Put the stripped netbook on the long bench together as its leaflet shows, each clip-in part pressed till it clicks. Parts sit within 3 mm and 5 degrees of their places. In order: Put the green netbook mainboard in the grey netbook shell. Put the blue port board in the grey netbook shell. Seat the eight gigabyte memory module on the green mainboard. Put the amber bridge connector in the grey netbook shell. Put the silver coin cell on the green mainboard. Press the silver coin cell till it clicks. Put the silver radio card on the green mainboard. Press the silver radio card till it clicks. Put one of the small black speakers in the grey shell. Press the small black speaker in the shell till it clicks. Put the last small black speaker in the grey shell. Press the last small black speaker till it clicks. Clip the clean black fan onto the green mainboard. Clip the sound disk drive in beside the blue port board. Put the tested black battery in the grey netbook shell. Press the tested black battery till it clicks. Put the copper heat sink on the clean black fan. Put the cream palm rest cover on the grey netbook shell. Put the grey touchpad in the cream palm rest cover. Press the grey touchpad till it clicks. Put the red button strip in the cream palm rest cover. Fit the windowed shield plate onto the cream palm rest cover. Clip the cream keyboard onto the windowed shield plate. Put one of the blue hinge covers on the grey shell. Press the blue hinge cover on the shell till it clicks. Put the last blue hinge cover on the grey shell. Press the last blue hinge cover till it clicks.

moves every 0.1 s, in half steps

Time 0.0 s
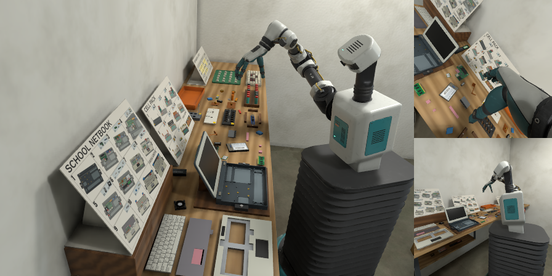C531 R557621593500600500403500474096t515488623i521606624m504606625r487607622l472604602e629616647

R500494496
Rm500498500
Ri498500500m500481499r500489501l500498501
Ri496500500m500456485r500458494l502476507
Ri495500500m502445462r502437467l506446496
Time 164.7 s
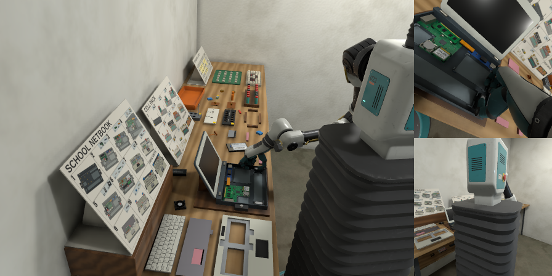C531 R559702525506600500401506513020t515522605i517572608m507543574r490540566l479539559e658643529

R501506502t503499504
R500494500
R502482499t502499504
R503472497
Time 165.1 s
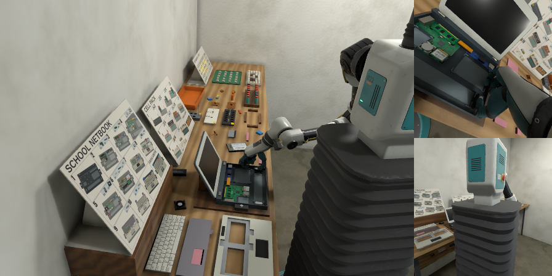C531 R559701526506600499401506513021t518521608i517572608m507543574r490540566l479539559e659642531

R502466495
R500470496t499501498
R499478498
Rt499501498
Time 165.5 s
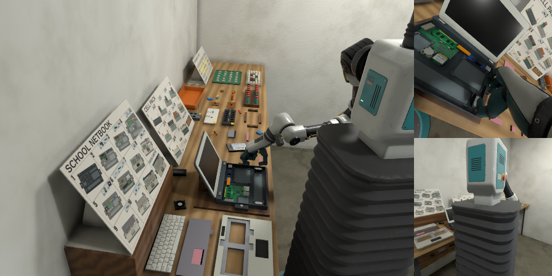C531 R559695526505600499401505513021t517522607i517572608m507543574r490540566l479539559e660640533

hold
hold
R497484497
R499468496
R499458498
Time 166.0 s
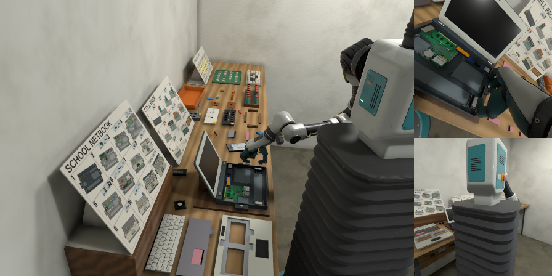C531 R559693526505600499401505513020t517522607i517572608m507543574r490540566l479539559e660640534

R499460498
R497474499
R497488497
R499496496
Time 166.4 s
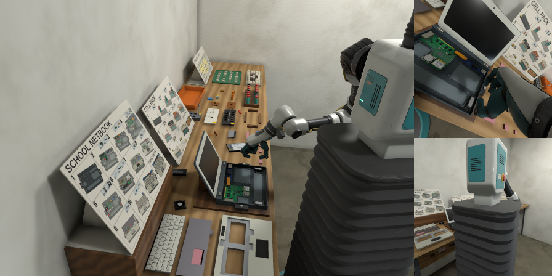C531 R559688526505600499401505513020t517522607i517572608m507543574r490540566l479539559e660638538

hold
hold
Rt500499501i500501502
Rt500495508i498508510
Rt501484516i498520516
